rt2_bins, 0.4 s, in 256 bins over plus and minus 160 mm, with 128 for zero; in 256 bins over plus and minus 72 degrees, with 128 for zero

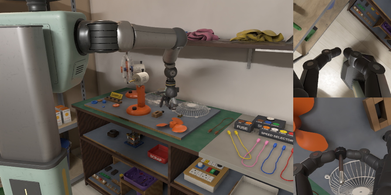R 580 -433 861, 2 0 -100, 80 59 1, 16, tips 0 -20 128, 23 80 144, 0 14 130, -23 87 141. L 420 398 954, 35 0 -94, 11 -99 4, 3, tips 0 11 145, 23 -103 129, 0 -9 146, -23 -103 129. Base. Camera -725 -541 1369, 93 18 -31, 18 -98 -2

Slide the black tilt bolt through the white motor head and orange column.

0 77 140 158 129 125 100 252 128 128 128 128 128 128 128 128 128 128 128 128 135 127 123 132 106 120 250 128 128 128 128 128 128 128 128 128 128 128 128 128 128 128
